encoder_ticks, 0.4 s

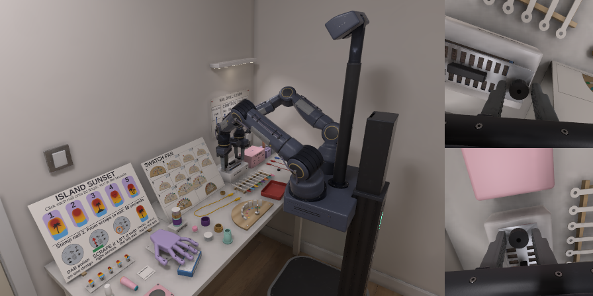R joints 4 61 25 71 -47 64 -49, 583 -108 893, 0 0 -100, -100 9 0, 36. L joints -13 64 7 66 -29 60 46, 585 41 894, 0 0 -100, -23 97 0, 36. Torso joints 557. Base. Camera -295 1213 1595, 56 -74 -37, -80 -59 -3
2088,2743,2328,2857,1514,2774,1496,36,1901,2772,2125,2794,1713,2736,2573,36,557,0,0,2048

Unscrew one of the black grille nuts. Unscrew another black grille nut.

2034,2725,2229,2856,1604,2739,2040,36,1963,2784,2247,2793,1593,2773,2048,36,557,0,0,2048
